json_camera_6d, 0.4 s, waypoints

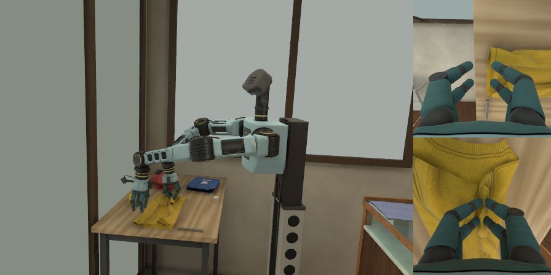R -185 323 1748, 13 98 15, 99 -12 -10, 0, tips 19 -6 131, 19 10 132, -19 7 132, -19 -10 131. L -299 308 1419, -11 98 17, 10 -16 98, 30, tips 19 23 131, 19 -23 131, -19 -24 131, -19 23 131. Base. Camera 1450, 4 -99 -16
{"right": {"position": [-0.185, 0.323, 1.748], "rotation": [0.076, -0.161, 0.984, 0.988, -0.121, -0.096], "gripper": 0.000, "thumb": [0.019, -0.006, 0.131], "index": [0.019, 0.010, 0.132], "middle": [-0.019, 0.007, 0.132], "ring": [-0.019, -0.010, 0.131]}, "left": {"position": [-0.299, 0.308, 1.419], "rotation": [-0.989, -0.125, 0.081, 0.100, -0.156, 0.983], "gripper": 0.030, "thumb": [0.019, 0.023, 0.131], "index": [0.019, -0.023, 0.131], "middle": [-0.019, -0.024, 0.131], "ring": [-0.019, 0.023, 0.131]}, "base": [0.000, 0.000, 0.000]}

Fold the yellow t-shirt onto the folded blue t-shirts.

{"right": {"position": [-0.192, 0.331, 1.750], "rotation": [0.071, -0.157, 0.985, 0.989, -0.119, -0.090], "gripper": 0.000, "thumb": [0.019, 0.020, 0.115], "index": [0.019, -0.030, 0.103], "middle": [-0.019, -0.031, 0.103], "ring": [-0.019, 0.027, 0.105]}, "left": {"position": [-0.299, 0.308, 1.419], "rotation": [-0.988, -0.134, 0.080, 0.101, -0.160, 0.982], "gripper": 0.030, "thumb": [0.019, 0.023, 0.131], "index": [0.019, -0.024, 0.131], "middle": [-0.019, -0.024, 0.131], "ring": [-0.019, 0.023, 0.131]}, "base": [0.000, 0.000, 0.000]}
